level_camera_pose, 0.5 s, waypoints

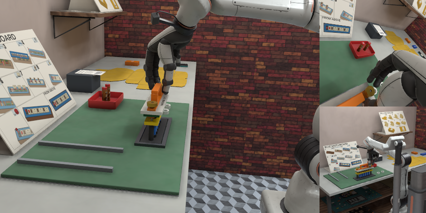R 11 238 963, -1 100 0, -48 0 88, 40, tips 21 35 176, 34 97 178, 8 97 178, -14 58 88, -31 57 81. Base. Camera 368, 1 30 95, 100 -4 0
R503560491499600500452500588040t500500500i500500500m500500500r500500500l500500500 B500500500

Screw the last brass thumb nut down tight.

R503553491499600500452500588040t500499500r500500505l501499503
